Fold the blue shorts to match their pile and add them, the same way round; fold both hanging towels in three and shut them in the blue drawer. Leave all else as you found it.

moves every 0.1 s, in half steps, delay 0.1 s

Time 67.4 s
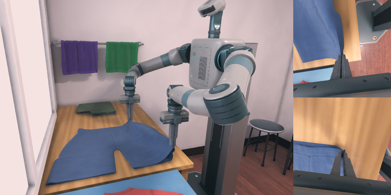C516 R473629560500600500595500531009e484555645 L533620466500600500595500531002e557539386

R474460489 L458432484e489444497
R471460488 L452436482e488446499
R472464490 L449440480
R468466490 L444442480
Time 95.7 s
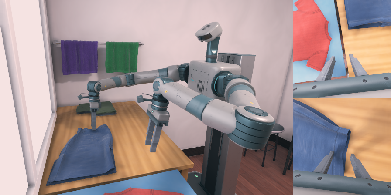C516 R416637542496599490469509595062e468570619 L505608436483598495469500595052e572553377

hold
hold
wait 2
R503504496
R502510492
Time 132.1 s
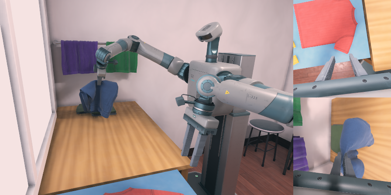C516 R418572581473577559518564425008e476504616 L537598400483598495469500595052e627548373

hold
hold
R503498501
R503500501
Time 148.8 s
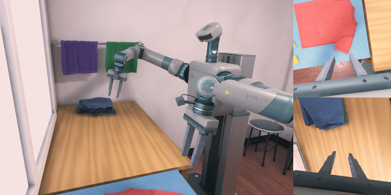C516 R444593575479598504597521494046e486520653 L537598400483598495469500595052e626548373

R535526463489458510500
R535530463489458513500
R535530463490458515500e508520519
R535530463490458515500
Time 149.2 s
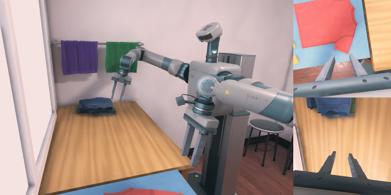C516 R450597569473596493595528516046e487524656 L538597400483598495469500595052e626548373

R535530463488458515503
R537530462487458514500
R537528462487458514500
R537528462490458515500
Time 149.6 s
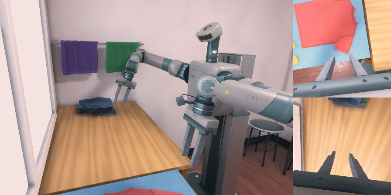C516 R455603562468593479585537536049e489528659 L538598400483598495469500595052e626548373

R537528462490458515500
R538528462490458515500
R538528462487458514500
R538528462487458514500e506528511
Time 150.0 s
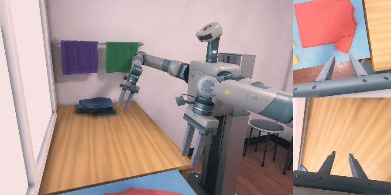C516 R460607557467589468573545551049e490534662 L538598400483598495469500595052e626548373

R539530463488458515500
R541528462488458515500
R542528464490460515503
R540526465489460513500
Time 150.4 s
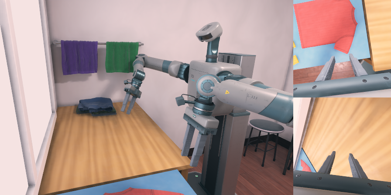C516 R466612550469583455554555564049e491539664 L538597400483598495469500595052e626548373

R538524469490464512500
R532522474492470511500
R524516481493476508500
R514510488
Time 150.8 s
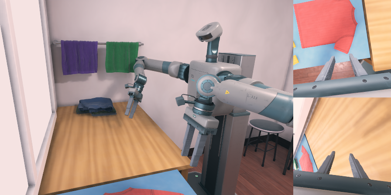C516 R473617544474578443534562571052e491544665 L538597400483598495469500595052e626548373

R508504494496492502500
hold
hold
R501498502
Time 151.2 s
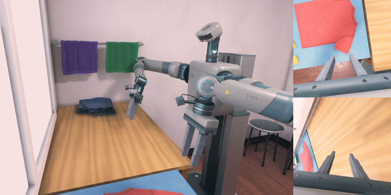C516 R474618542476577441529564571052e491545665 L538598400483598495469500595052e626548373

hold
B500500498
B499499490
B498499479
B498498469
B497497459
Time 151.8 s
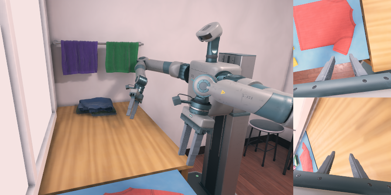C516 R474618545475577441531564571052e495545669 L535598401483598495471500596052e622548373

B496496449
B496496441
B495496434
B494496429
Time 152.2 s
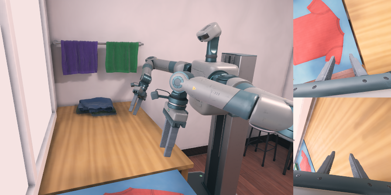C516 R478618568466577446541564565052e516545685 L515598416482598498487500599052e598548374

B494496424
B494495421
B494495419
B494495420
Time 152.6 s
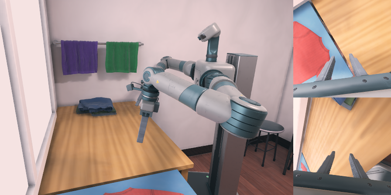C516 R487618594456577453553564556052e552545704 L494597438482598501506500600052e563548382

B494495422
B495495426
B495496430
B495496436
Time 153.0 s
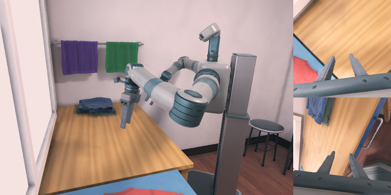C516 R507618626446577466566564540052e593545714 L474597473483598506532500595052e529548399

B496496444
B497497453
B497498462
B498498472
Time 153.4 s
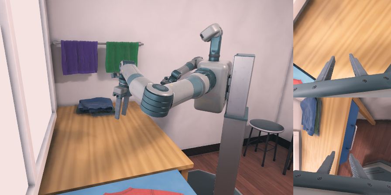C516 R525618643440577476571564528052e624545716 L465597499484598508548500588052e507548416

B499499483
hold
hold
R502500499 B500500500
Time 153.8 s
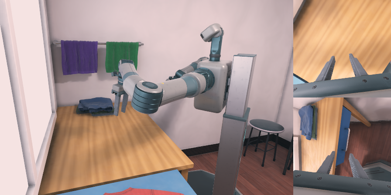C516 R531618648439577480573564524052e635545715 L463597508485598509553500585052e500548423

R499516503499500503500
R497534506498500508496
R492554511494500514500
R489566513493500517500
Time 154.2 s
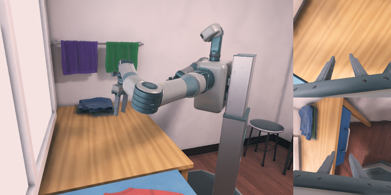C516 R531619649439576480573565524051e635547715 L463598507485598509553500585052e501548422

R484576513492500520500
R481584512492498523496
R474586511492498523500
R468586508493498517500e506598486
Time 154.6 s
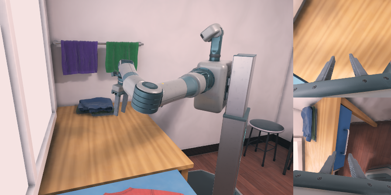C516 R527633651431568476565573521044e639559715 L463597507485598509553500585052e501548422

R456582503495500512500e487598484
R447576499e469596480
R443568494e459588479
R443560494e458582477
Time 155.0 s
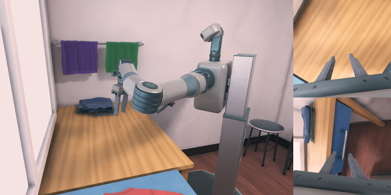C516 R522645652426562473559579519044e638574712 L463597507485598509553500585052e501548422

R447552494e463574477
R457542496e468562478
R473526496
R487512498
